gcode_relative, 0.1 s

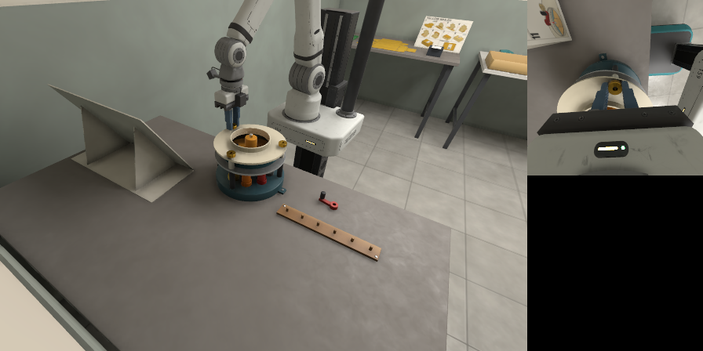R 421 -68 166, 0 0 -100, -100 -4 0, 24. Base. Camera 993 458 578, -64 -44 -63, -59 80 5

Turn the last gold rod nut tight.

G91 G1 X0.0 Y0.0 Z0.0 A0.0 B0.0 C15.9 S0.1
